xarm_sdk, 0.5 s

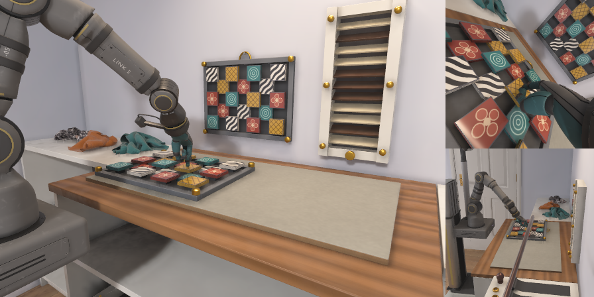R 458 -97 52, -10 -2 -99, 98 18 -10, 0, tips 28 66 79, 25 91 102, 5 34 54. Base. Camera -126 -616 270, 82 54 -21, 55 -84 -1
arm.set_servo_cartesian([458.4, -96.7, 52.0, -174.2, -0.1, 100.2])
arm.set_gripper_position(0)
arm.move_thumb(27.6, 66.0, 79.0)
arm.move_index(24.7, 91.2, 102.0)
arm.move_middle(4.6, 33.7, 54.1)
base.move(0.0, 0.0, 0.0)

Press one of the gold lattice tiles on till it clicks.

arm.set_servo_cartesian([459.3, -96.3, 65.6, -174.0, 0.0, 99.9])
arm.move_thumb(27.7, 66.2, 79.4)
arm.move_index(23.9, 91.5, 102.2)
arm.move_middle(4.6, 33.3, 54.4)
base.move(-0.3, 0.0, 0.0)
